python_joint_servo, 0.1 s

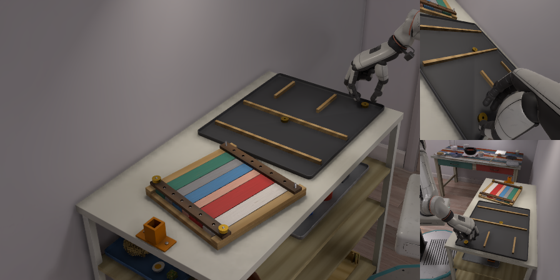R joints 66 7 115 28 63 -114, 373 -377 50, 0 0 -100, 100 9 0, 32, tips 21 40 177, 34 93 178, 9 93 178, -14 57 94, -31 55 84. Torso joints 378. Base. Camera 140 1529 1132, 33 -77 -55, -93 -36 -4
arm.servo_j([1.153, 0.116, 2.012, 0.481, 1.105, -1.989])
arm.gripper.move(0.032)
arm.move_thumb(0.021, 0.040, 0.177)
arm.move_index(0.034, 0.093, 0.178)
arm.move_middle(0.009, 0.093, 0.178)
arm.move_ring(-0.014, 0.057, 0.094)
arm.move_little(-0.031, 0.055, 0.084)
torso.move(0.378)
base.move(0.000, 0.000, 0.000)

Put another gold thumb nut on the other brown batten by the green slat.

arm.servo_j([1.156, 0.122, 2.014, 0.486, 1.101, -1.996])
arm.move_little(-0.030, 0.055, 0.085)
